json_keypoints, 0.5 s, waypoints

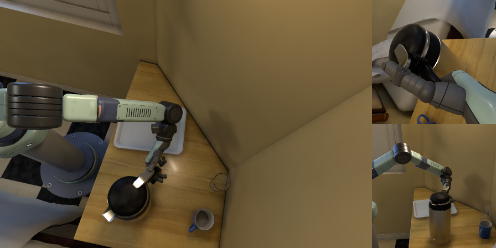R 525 409 224, 95 -10 -28, -23 -83 -50, 12, tips 117 26 59, 21 58 122, 4 47 115, -16 134 108, -24 37 55. Camera 613 348 983, -27 30 -92, 55 83 11
{"arm": {"points": [410.1, 420.9, 257.6, 528.3, 422.6, 231.7, 520.9, 396.3, 215.8], "thumb": [117.0, 25.7, 59.2], "index": [20.8, 57.8, 121.6], "middle": [4.3, 46.9, 115.4], "ring": [-15.8, 133.8, 108.2], "little": [-24.0, 37.4, 54.6]}}

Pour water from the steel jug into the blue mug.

{"arm": {"points": [408.6, 421.6, 248.8, 527.0, 423.4, 223.9, 520.0, 398.6, 207.6], "thumb": [106.7, 46.4, 69.4], "index": [21.8, 77.2, 124.4], "middle": [6.3, 69.4, 126.6], "ring": [-16.5, 133.8, 108.1], "little": [-24.0, 37.1, 53.8]}}
